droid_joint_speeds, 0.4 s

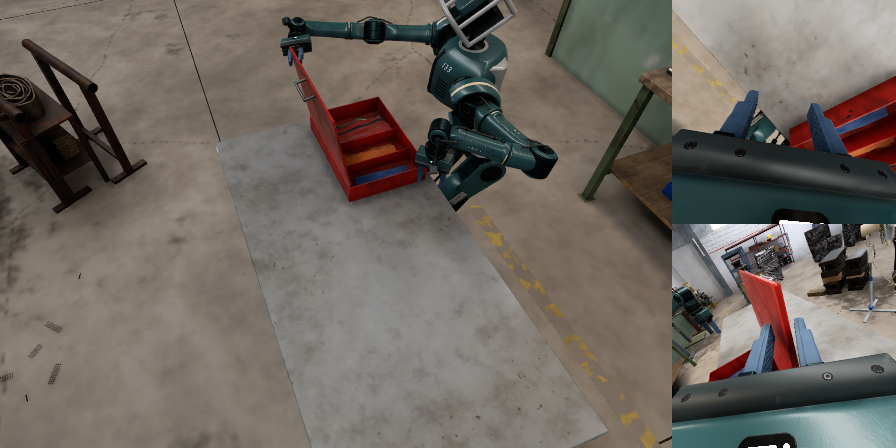R joints 91 5 -54 12 141 -87 107, 657 -27 338, -1 100 -7, 99 0 -16, 25. L joints 83 120 -66 134 106 -101 -99, 201 440 187, 0 0 -100, 90 -43 0, 60. Torso joints 334. Base. Camera 471 1518 1319, 3 -62 -78, -100 -1 -3

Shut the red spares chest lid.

[-0.22, 0.31, 0.06, 0.73, 0.02, 0.22, 0.08, 0.79, 0.00, 0.01, 0.00, 0.00, 0.00, 0.00, -0.01, 0.46, 0.000, 0.000, 0.000, 0.000]
